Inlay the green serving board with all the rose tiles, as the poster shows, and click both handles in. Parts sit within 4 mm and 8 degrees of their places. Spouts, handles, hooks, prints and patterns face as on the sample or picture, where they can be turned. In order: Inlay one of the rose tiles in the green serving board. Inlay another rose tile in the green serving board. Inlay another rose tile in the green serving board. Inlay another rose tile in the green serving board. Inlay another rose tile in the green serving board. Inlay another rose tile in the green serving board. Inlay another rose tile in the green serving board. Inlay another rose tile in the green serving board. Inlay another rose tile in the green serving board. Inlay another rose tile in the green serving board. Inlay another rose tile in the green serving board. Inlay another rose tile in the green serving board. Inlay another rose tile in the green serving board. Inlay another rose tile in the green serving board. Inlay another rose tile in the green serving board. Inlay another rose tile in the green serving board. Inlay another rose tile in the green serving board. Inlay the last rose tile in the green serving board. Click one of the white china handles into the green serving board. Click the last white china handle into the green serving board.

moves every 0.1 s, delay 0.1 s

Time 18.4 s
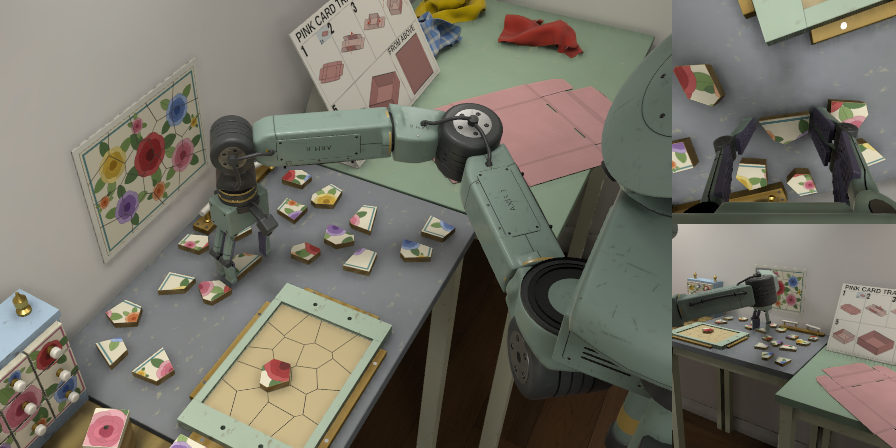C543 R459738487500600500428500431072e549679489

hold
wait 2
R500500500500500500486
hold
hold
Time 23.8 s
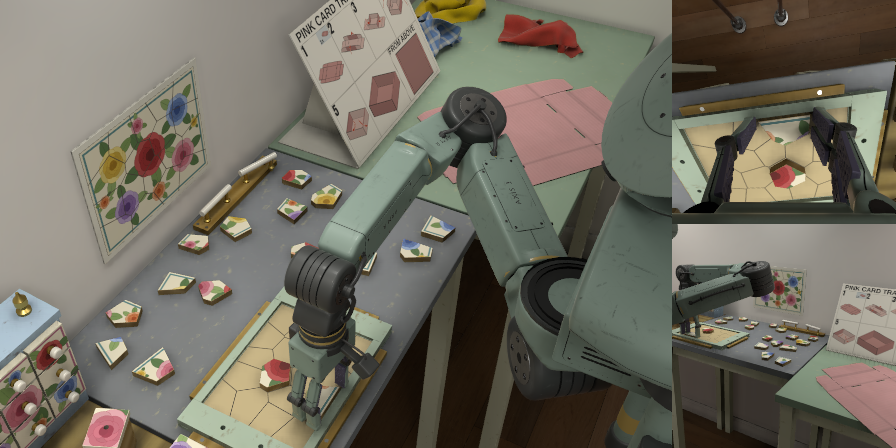C543 R493736414500600500439500420070e547669486

R500498500
R500494500
R498490501
R495488503
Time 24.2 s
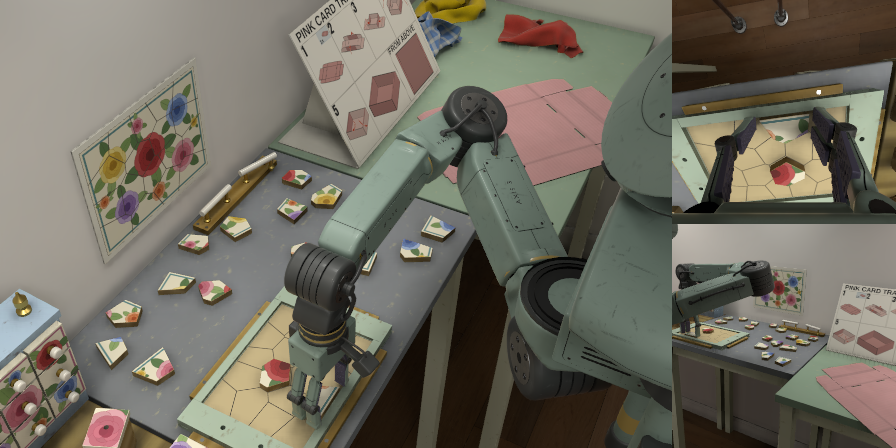C543 R493733414500600500439500420070e548668486

R485489508
R472493516
R458497522501498501500
R447499528501497502500
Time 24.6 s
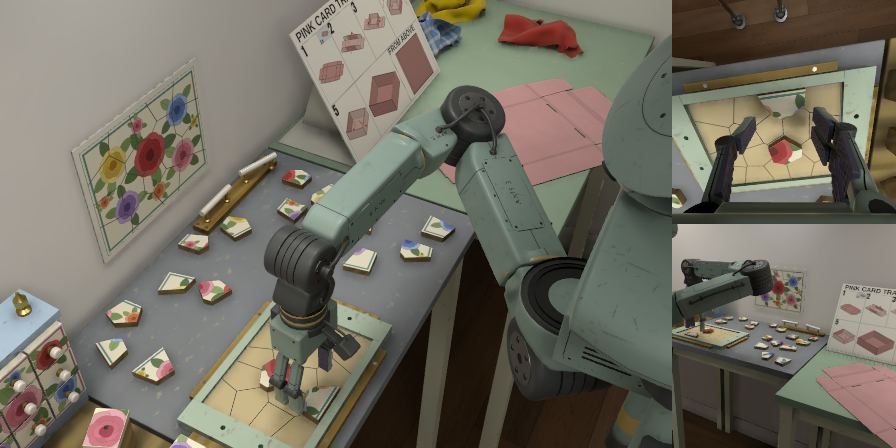C543 R483730420500600500440500420070e545669486

R442500530501496502500
R439500532502496503500
R440500532502495503500
R440500533502495503500
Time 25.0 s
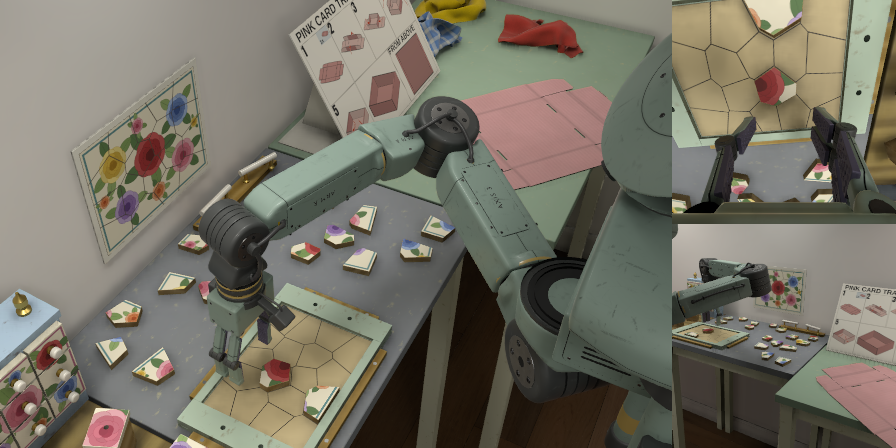C543 R459730433497600502445500416070e535673483

R440501532502495504500
R440501531503495504500
R440503531502495504500
R439505532502496503500
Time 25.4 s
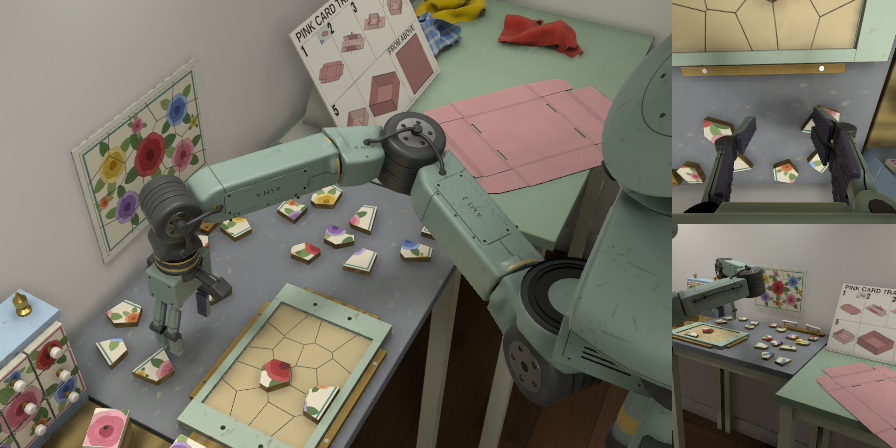C543 R434730447494600503451500413070e522676477

R443507531502497503500
R451506525
R463505519501499503500
R477504511501499502500
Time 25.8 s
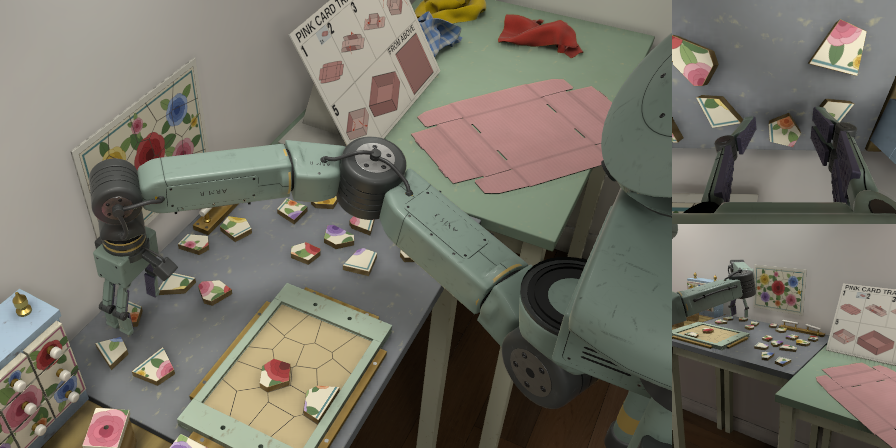C543 R414733458492600504453500411070e508680468

R489502505
hold
hold
R500500500
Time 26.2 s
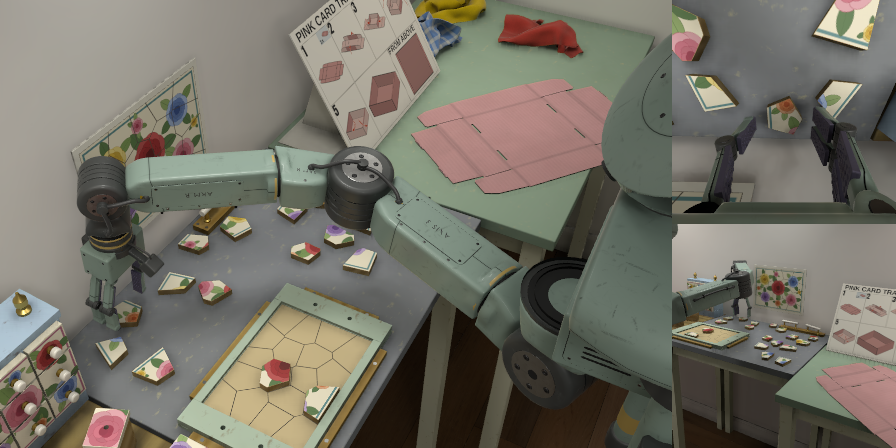C543 R412734459491599505454500411070e507681466

hold
hold
R499504501500500500485
R498508501
R498510501
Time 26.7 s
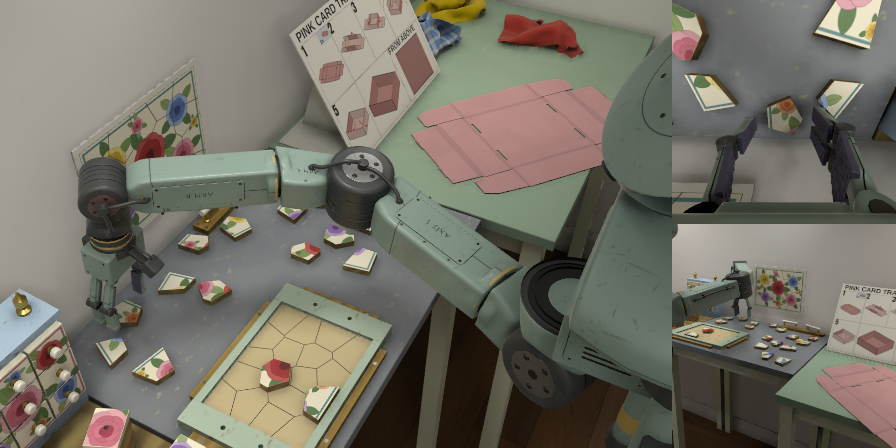C543 R411735460491599505454500411063e506682466

R498509501
R499506501
R499504500
hold
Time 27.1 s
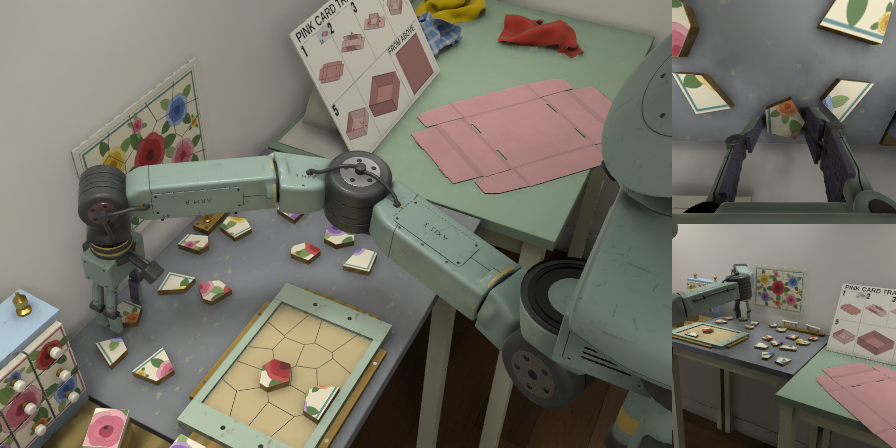C543 R411738460491599505454500411055e506683466

hold
hold
R500500500500500500486
hold
hold
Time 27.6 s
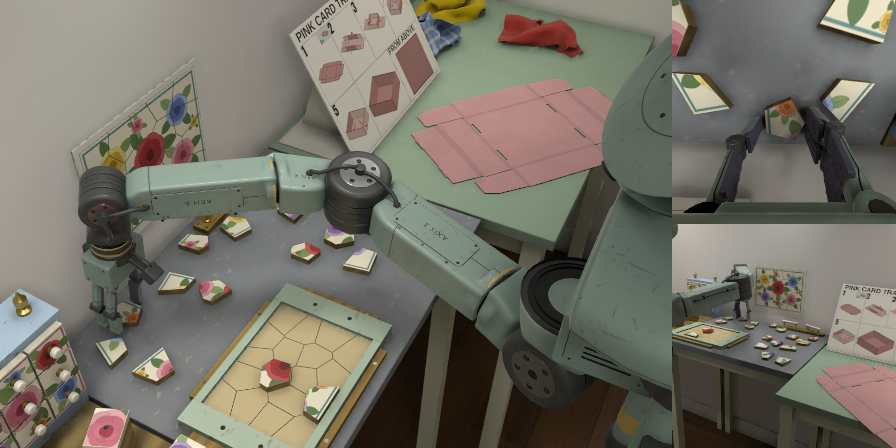C543 R411738460491599505454500411051e506683466

hold
hold
hold
R500500500500500500493
R500500500500500500504
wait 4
R500495500
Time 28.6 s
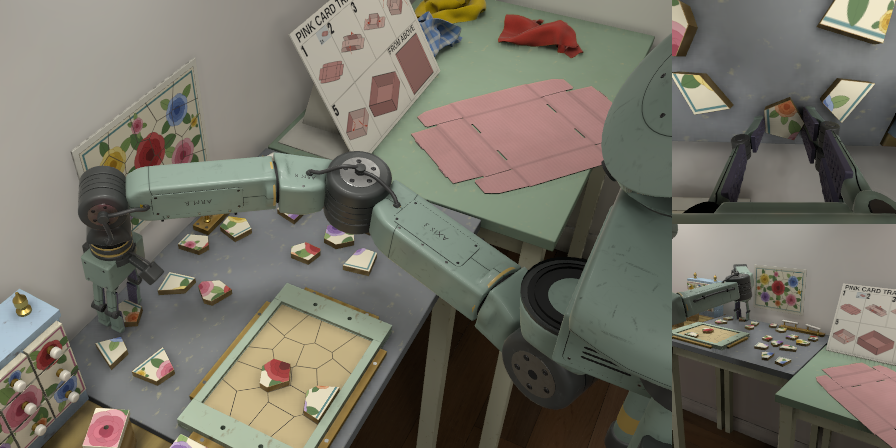C543 R411738460491599505454500411047e506683466

R501488500
R503481499500501500500
R508478497500502500500
R521482492500506500500
